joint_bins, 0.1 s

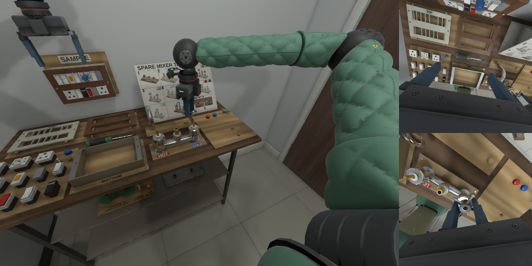R joints 115 52 -104 121 106 -88 21, 640 -203 993, 0 0 -100, 72 -70 0, 32. L joints 122 36 -104 86 -65 98 -132, 828 186 1176, 0 0 -100, 0 -100 0, 110. Torso joints 523. Base. Head -23 38. Camera 142 -35 1294, 72 -31 -62, -39 -92 0

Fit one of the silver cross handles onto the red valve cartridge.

128 120 130 128 130 130 136 47 128 128 128 128 128 128 128 255 128 128 128 128 128 128
